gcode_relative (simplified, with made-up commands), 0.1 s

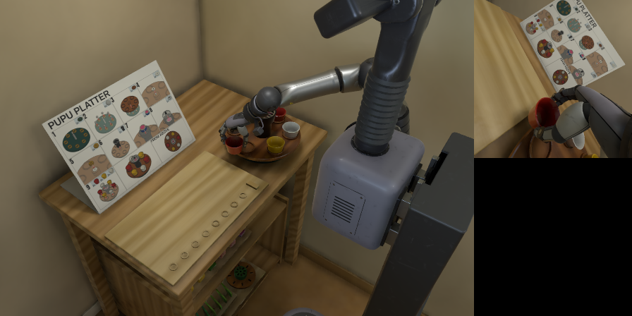R 498 -179 104, 0 0 -100, 96 29 0, 48, tips 12 9 104, 20 70 105, 5 69 105, -9 35 47. Base. Camera -109 624 975, 44 -59 -68, -80 -60 0

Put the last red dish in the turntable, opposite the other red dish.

G91 G1 X-2.1 Y-6.5 Z-5.2 A0.0 B0.0 C0.0 S33.3
